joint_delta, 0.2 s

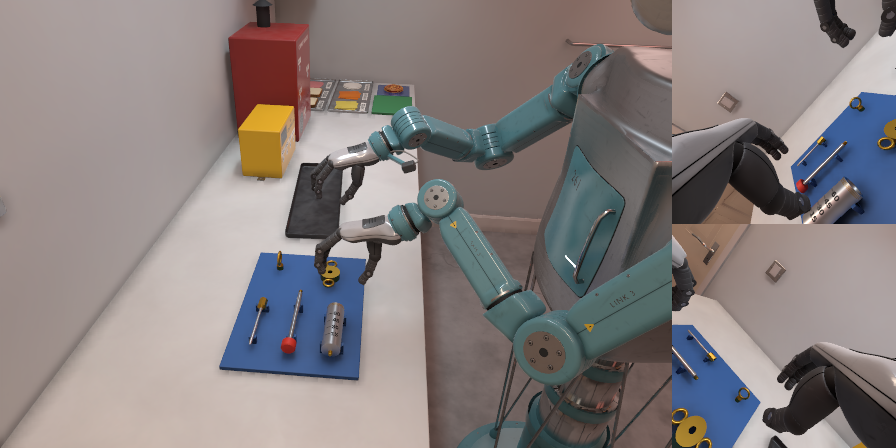R joints 30 34 -27 113 18 -66 31, 554 -213 196, 34 5 -94, 93 13 34, 39, tips 15 20 124, 21 74 125, 4 74 125. L joints 33 -1 -50 99 -23 -85 44, 519 3 160, 31 11 -94, -95 3 -31, 63, tips 15 -8 125, 21 -86 126, 4 -86 125. Torso joints 383. Base. Camera 501 717 728, 4 -84 -54, -100 -5 1

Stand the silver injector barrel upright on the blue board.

R501499509516500488497501t500500500i500501500m500500500 L493491511515485496482500t500500500i500500500m500500500 T475 B500500500
